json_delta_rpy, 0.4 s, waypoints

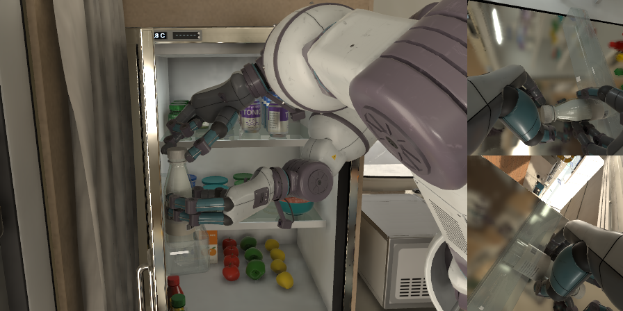R 502 446 250, 85 52 2, -52 85 -1, 48, tips 22 24 153, 31 92 154, 6 93 154. L 505 442 346, 7 77 -64, -100 7 -3, 31, tips 21 -23 153, 22 -94 155, 9 -54 93. Camera -65 923 498, 66 -72 -22, -74 -67 -1

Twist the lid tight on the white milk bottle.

{"right": {"position": {"x": 0.1, "y": 0.2, "z": -0.1}, "rotation": {"roll": -0.1, "pitch": 0.0, "yaw": 0.0}, "grip": 0.28, "thumb": {"thumb_x": 2.6, "thumb_y": 32.0, "thumb_z": -8.1}, "index": {"index_x": -0.7, "index_y": -21.7, "index_z": -5.0}, "middle": {"middle_x": 0.2, "middle_y": -11.7, "middle_z": -3.1}}, "left": {"position": {"x": 1.3, "y": -0.2, "z": 0.1}, "rotation": {"roll": 0.3, "pitch": -0.4, "yaw": 7.0}, "grip": 0.15, "thumb": {"thumb_x": 0.0, "thumb_y": -10.4, "thumb_z": 0.0}, "index": {"index_x": 1.0, "index_y": 10.5, "index_z": 0.0}, "middle": {"middle_x": 0.0, "middle_y": -0.1, "middle_z": 0.2}}}
